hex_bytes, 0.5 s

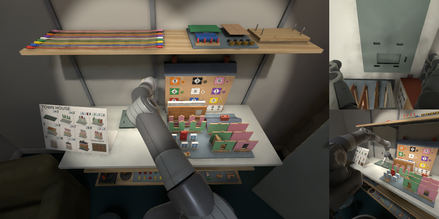R -101 826 789, 0 100 4, -3 -4 100, 152, tips 0 -119 157, 30 117 161, 0 118 161, -30 117 161. Base. Camera 891, 0 70 72, 100 0 0

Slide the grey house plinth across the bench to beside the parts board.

7F68BC8F083F7FA80200080082E8248007E98138007ED8058007F380D800800800
